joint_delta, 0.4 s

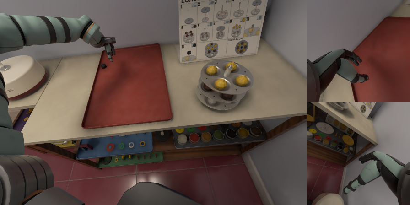R joints 14 143 -58 144 -42 -19 172, 304 -407 46, -8 7 -99, 100 -1 -8, 81, tips 13 -10 103, 18 89 104, 3 90 105. L joints 112 82 -117 80 -109 47 -135, 640 470 98, 0 -3 -100, -90 -44 1, 39, tips 12 -14 105, 20 -66 105, 5 -65 105. Torso joints 154. Base. Head 22 41. Camera 196 31 474, 51 28 -81, 36 -93 -9

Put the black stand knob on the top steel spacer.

L369477555308676422316501t500500500i500500500m500500500 B500500500
